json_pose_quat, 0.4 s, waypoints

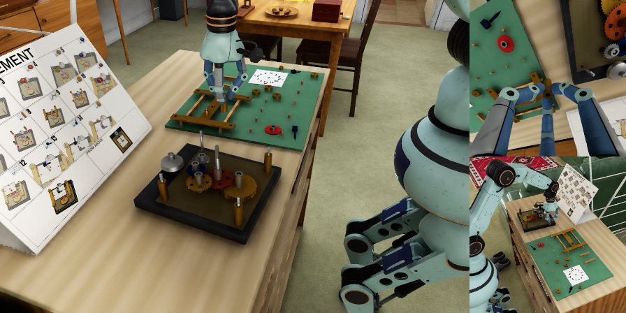R 485 123 133, 0 0 -100, 78 62 0, 11, tips 0 -13 146, 12 7 146, -12 6 146. Base. Camera 240 786 500, 25 -75 -61, -95 -31 -1
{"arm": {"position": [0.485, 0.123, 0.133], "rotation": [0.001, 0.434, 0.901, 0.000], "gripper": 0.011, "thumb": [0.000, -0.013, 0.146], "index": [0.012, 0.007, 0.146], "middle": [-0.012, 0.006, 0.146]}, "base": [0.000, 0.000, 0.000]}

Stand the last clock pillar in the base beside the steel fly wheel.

{"arm": {"position": [0.508, 0.216, 0.141], "rotation": [0.002, 0.358, 0.934, 0.002], "gripper": 0.000, "thumb": [0.000, -0.007, 0.142], "index": [0.003, 0.002, 0.141], "middle": [-0.003, 0.002, 0.141]}}
